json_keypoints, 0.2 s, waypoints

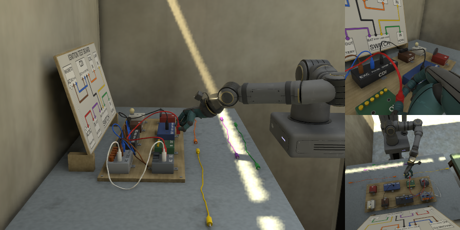R 529 117 91, 60 21 -77, 35 -94 1, 3, tips 15 27 90, 15 48 92, 6 37 53. Base. Camera 536 1353 470, 1 -97 -26, -100 -1 1
{"arm": {"points": [456.4, 91.0, 183.7, 524.7, 127.4, 91.3, 532.6, 105.9, 91.5], "thumb": [14.8, 27.4, 90.4], "index": [15.4, 48.3, 91.8], "middle": [5.5, 37.4, 53.4]}, "base": [0.0, 0.0, 0.000]}

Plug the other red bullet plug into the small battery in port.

{"arm": {"points": [458.7, 92.5, 174.7, 528.2, 127.3, 82.8, 535.0, 108.4, 83.0], "thumb": [16.7, 42.2, 82.8], "index": [18.3, 34.5, 83.1], "middle": [5.5, 37.4, 53.3]}, "base": [0.0, -0.4, 0.000]}
